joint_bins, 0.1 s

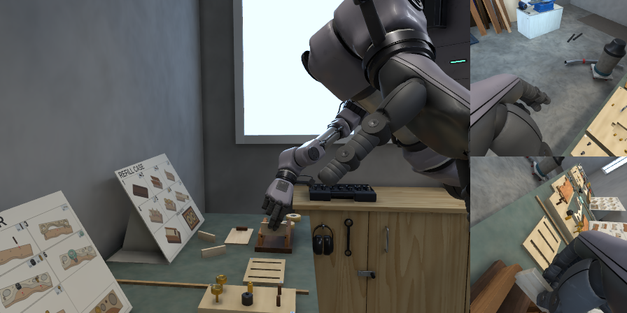R joints -44 48 119 54 -27 -59, 283 -380 79, 32 -16 -93, 50 87 2, 2, tips 15 38 124, 21 55 125, 5 55 125, -12 42 56, -28 40 51. L joints 33 5 94 -35 -108 118, 572 420 366, 63 13 -77, 49 -84 25, 96, tips 15 12 123, 26 -105 124, 5 -106 125, -16 -106 122, -40 -102 103. Torso joints 668. Base. Camera 793 647 439, -35 -93 -13, -93 36 -2

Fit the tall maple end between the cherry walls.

129 126 127 129 127 125 0 128 128 128 128 128 128 128 128 128 128 128 128 128 128 128 128 128 128 128 128 128 255 128 128 128 128 128 128 128 128 128 128 128 128 128 128 128 128 128 128 128
